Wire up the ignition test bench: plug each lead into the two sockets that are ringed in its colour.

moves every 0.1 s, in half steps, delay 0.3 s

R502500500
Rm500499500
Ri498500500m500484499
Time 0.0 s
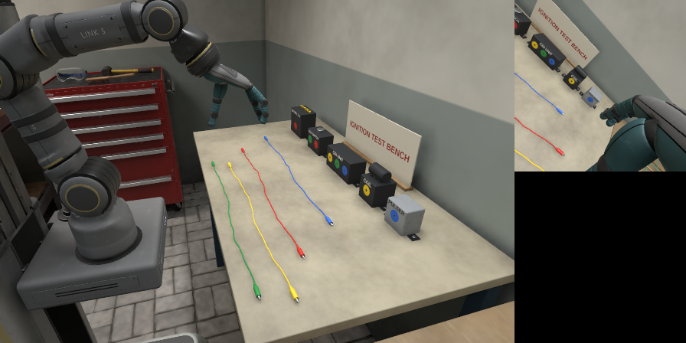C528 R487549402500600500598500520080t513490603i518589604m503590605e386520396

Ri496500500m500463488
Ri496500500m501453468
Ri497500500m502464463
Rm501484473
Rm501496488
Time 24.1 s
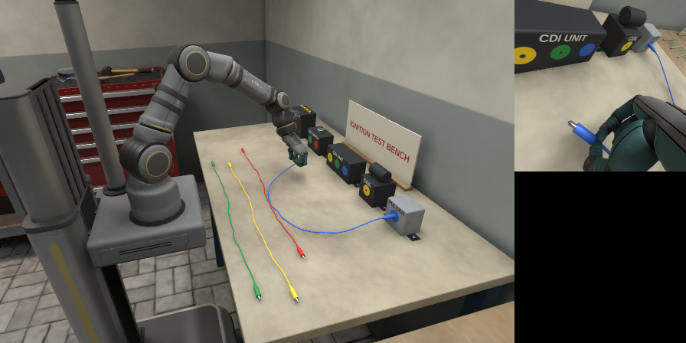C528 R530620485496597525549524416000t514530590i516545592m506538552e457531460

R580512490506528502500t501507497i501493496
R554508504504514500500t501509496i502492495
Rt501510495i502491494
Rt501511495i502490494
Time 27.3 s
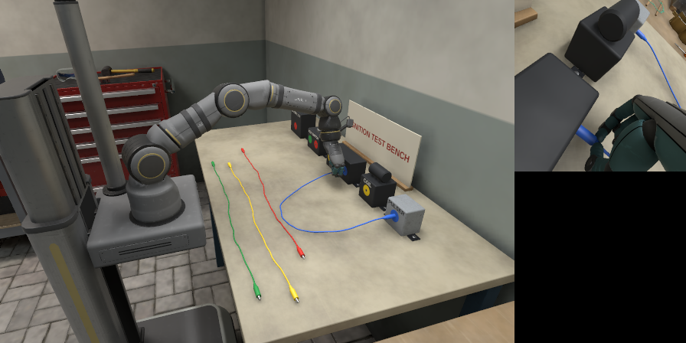C528 R557623477500595531513531406000t513531591i516544592m506538552e479555461

R516498504
R518498505
hold
R510498502
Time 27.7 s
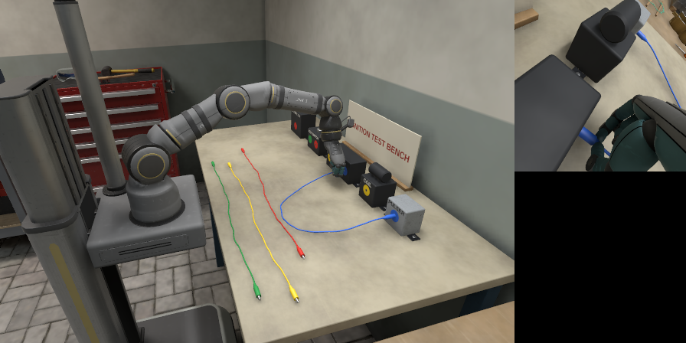C528 R558623477500595531513530406000t513532591i516544592m506538553e480558461

R504498500
R502498500
hold
hold
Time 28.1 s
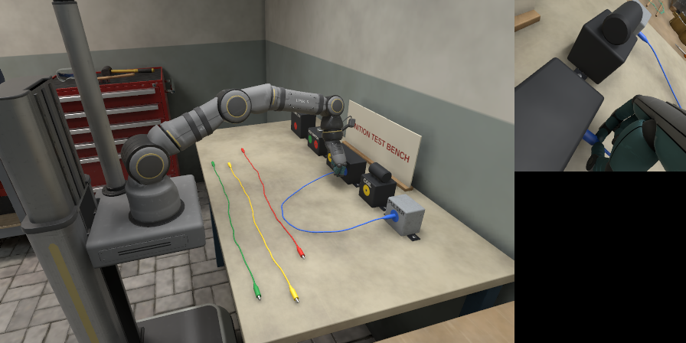C528 R558623477500595531513531406000t512532591i516544592m506538553e480558460

hold
R502498500m500500499
R498498500t504515490i503486489m500500501
R496496498t503502498i501499497m500499505
R492492498t502493500i499510500m500500507
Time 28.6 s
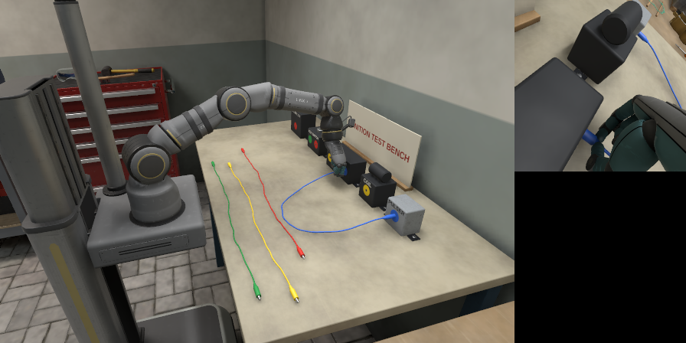C528 R558623477500595531513531406000t513532591i516544592m506538553e480557461

R486480496t501491500i498511500
R478466491t500490500i498511500m500500505
R465452479500504500500t500495500i499504500
R453444461498510500500t500499500
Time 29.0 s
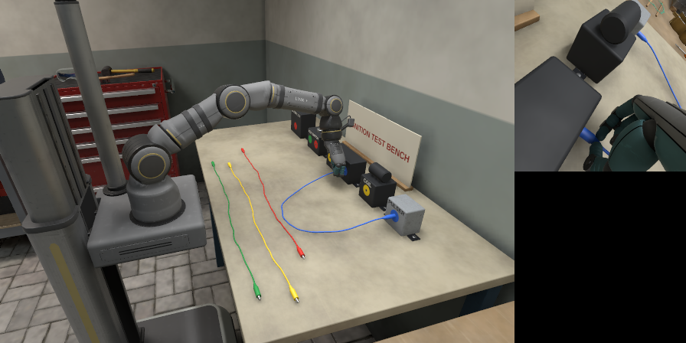C528 R557622477500595531513531406004t515527590i515552591m506537559e479555461

R442450430496522500500
R437466402492534500500i500499500
R437484378490546500500
R440498366488554500500
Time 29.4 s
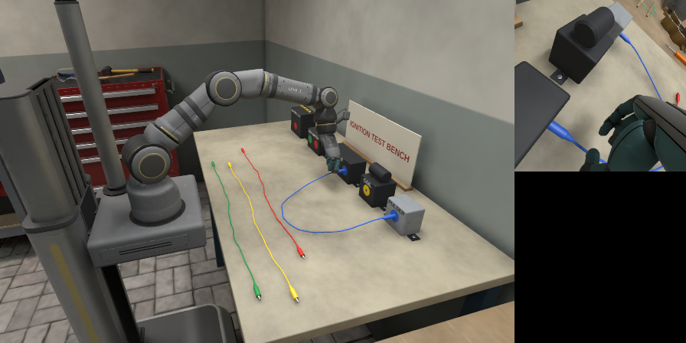C528 R551613472502595530509530405011t515523590i514556591m506537562e472543459

R440506360486558500500
R440510358486560502500
R442510358486562502500e493482468
R444512360486564504500
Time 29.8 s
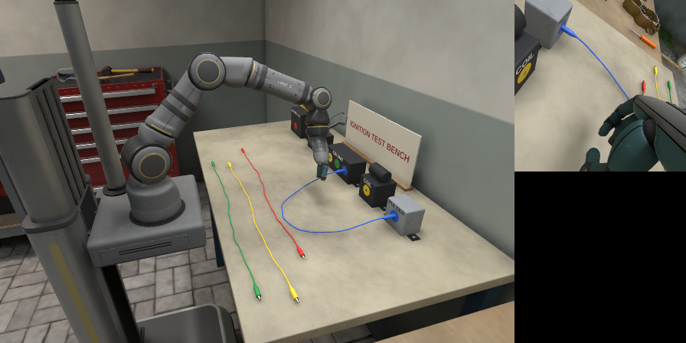C528 R540612451510597523481524405010t515523590i514555591m506537562e465534454

R444512360486566506500
R444510360486566508500
R444510360486564508500
R444510360486562508500
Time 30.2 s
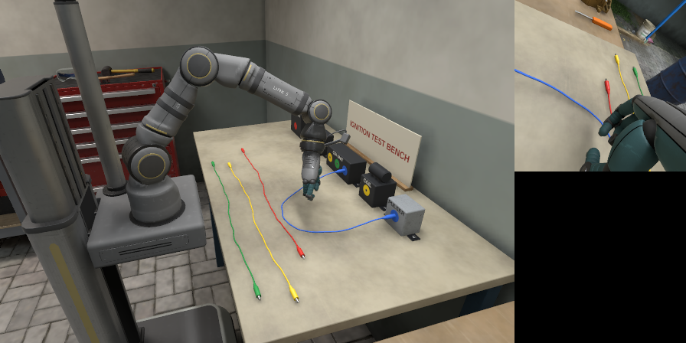C528 R530614424515598508444516419010t515523590i514555591m506537562e464531449

R444512362488560510500
R446510362490558510500
R450510371492552510500
R453508379494544508500
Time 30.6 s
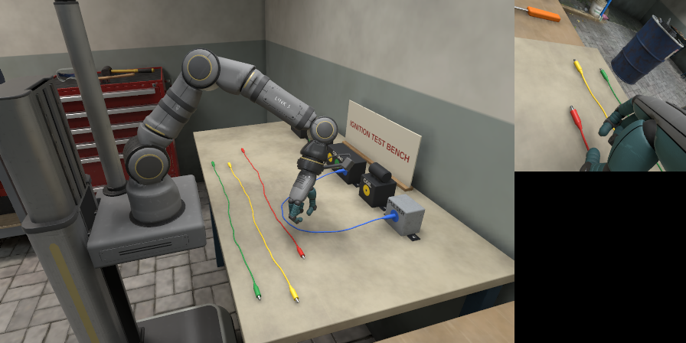C528 R521616403512599497420508440010t515523590i514555591m506537562e468533444

R461508399494534506500
R468506417496526504500
R479504447498516504500
R491502474498508502500
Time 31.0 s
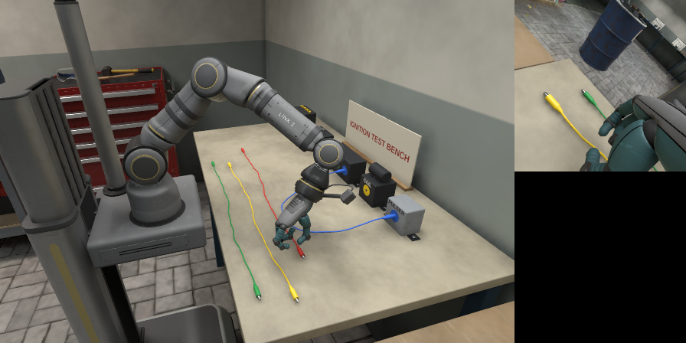C528 R512618380505599491406501466010t515523590i514555591m506537562e474538436

R498500492
hold
hold
hold
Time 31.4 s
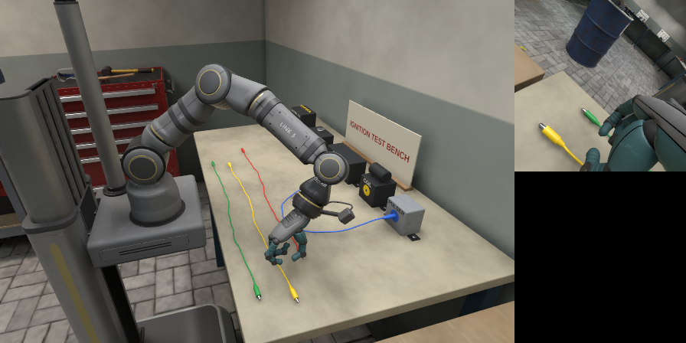C528 R510618375503599489404500471010t515523590i514555591m506537562e476540433

hold
R500500502
hold
R500500502
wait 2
R502516488
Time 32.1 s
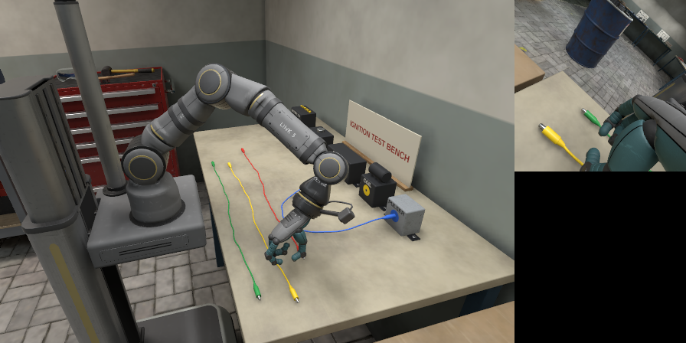C528 R510618375503599489404500471010t515523590i514555591m506537562e476540434

R507532476
R509548468
R509552470500502500500
R507550476
R502544484
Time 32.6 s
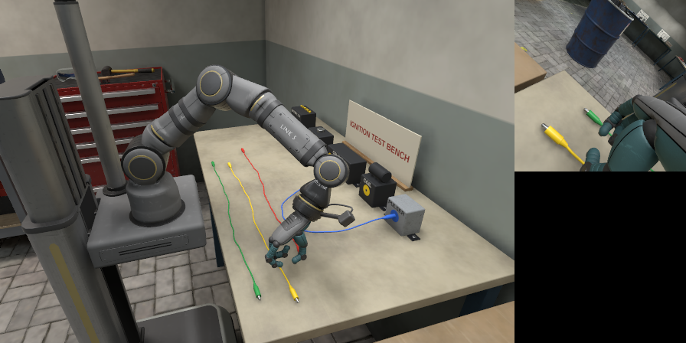C528 R511622372503599489404500471010t515523590i514555591m506537562e478543432

R502534492
R500524498
R500514500
hold
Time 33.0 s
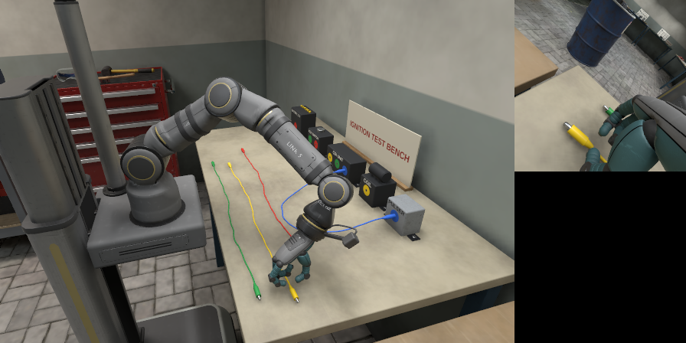C528 R512629369503599489404500472010t515523590i514555591m506537562e482548429

R500502500
hold
hold
R500502500500498500500t500504500i501496500
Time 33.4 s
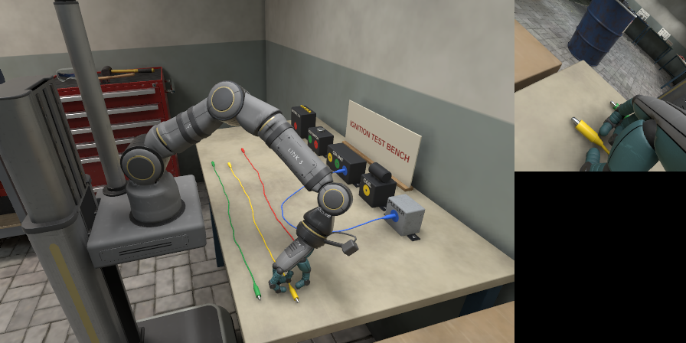C528 R512632369503599489404500472010t515523590i514555591m506537562e482549429

R500502500500496500500
R500500500500494500500i500496500
R500500500500492500500t500502500i500496500
R500500500500492500500i500496501
R500500500500492500500t500502501i501496501
R500500500500494500500t500502500i501496500
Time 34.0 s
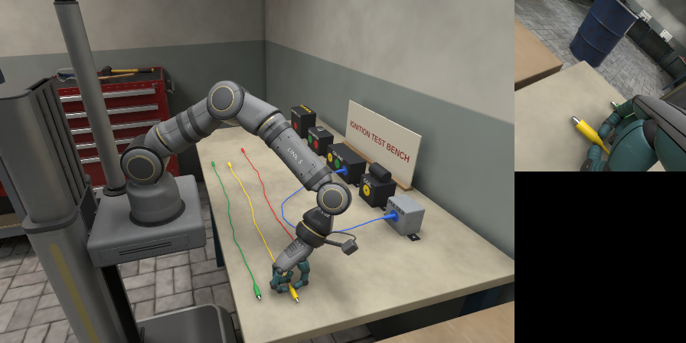C528 R512632369504599489405500469004t515527590i515551591m506537562e482548430

R502500500500494500500t500503500i501495500
R502488498t500504500i500495500
R502470500500496500500t500502499i500498499
R504448508502492500500t501506496i501495495m500500498
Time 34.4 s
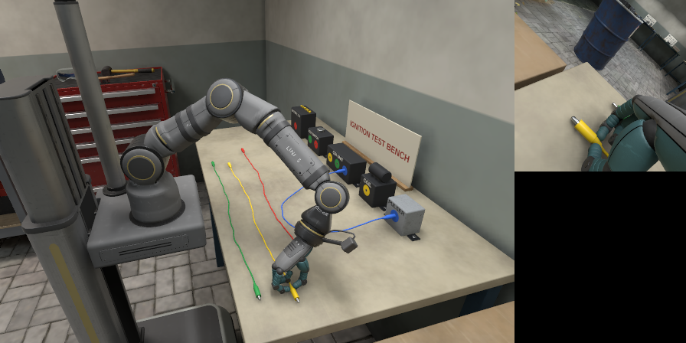C528 R512632369504599489406500465000t515529590i516546592m506537562e482547430

R509434524502482498500t501507495i501494494m500500497
R522438555502470498500t501505498i501495498
R536452585502458496500m500500497
R547474611504446496500t500505498i501495498
